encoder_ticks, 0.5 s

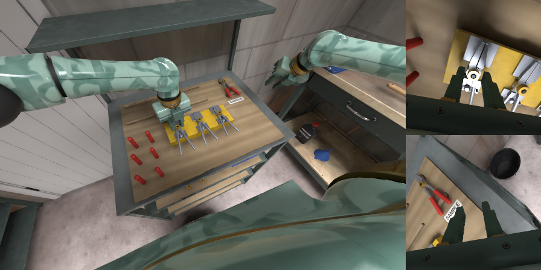R joints 112 86 -109 105 97 -64 77, 516 -477 124, 50 4 -86, -51 -79 -33, 29. L joints 107 -1 -110 78 126 -85 110, 489 -49 72, 0 0 -100, 16 -99 0, 29. Torso joints 279. Base. Camera 156 -26 482, 52 -20 -83, -36 -93 0
3324,3027,808,3247,3151,1324,2926,29,3264,2042,791,2939,3479,1085,3295,29,279,0,0,2048

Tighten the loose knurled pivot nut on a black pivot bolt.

3324,3027,808,3247,3151,1324,2925,29,3264,2039,789,2936,3480,1085,3305,11,279,0,0,2048
